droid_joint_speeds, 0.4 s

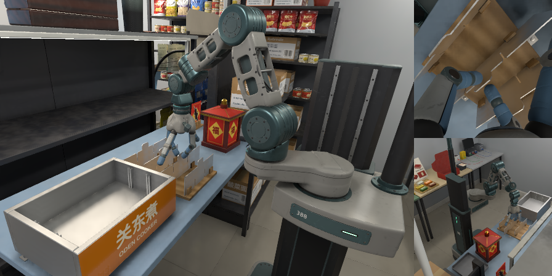R joints 62 37 19 117 0 44 -15, 86 -486 109, 1 0 -100, 11 -99 0, 11, tips 0 -14 158, 124 0 138, 0 16 157, -124 0 138. Torso joints 581. Base. Camera 762 57 521, -78 -50 -37, -55 83 5

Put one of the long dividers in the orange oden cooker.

[0.00, 0.00, 0.02, 0.01, 0.00, -0.04, 0.00, 1.00, 0.000, 0.020, -0.001, 0.000, 0.000, 0.000, 0.000, -0.012, 0.001, 0.000, 0.000, 0.000, 0.000, 0.000, 0.000, 0.000]
